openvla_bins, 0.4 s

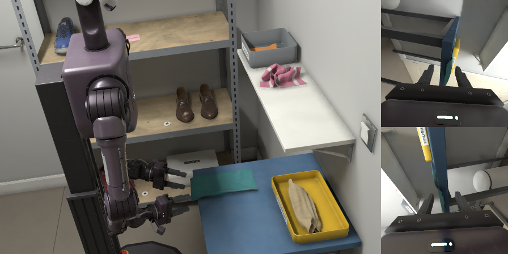R -16 293 1717, 89 -19 42, -8 83 55, 54. L -32 220 1823, 97 20 -14, 9 -83 -55, 54. Base. Camera 1207, -9 -82 -57

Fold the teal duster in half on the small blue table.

145 122 132 128 128 128 118 147 128 125 126 128 127 115 128 128 128
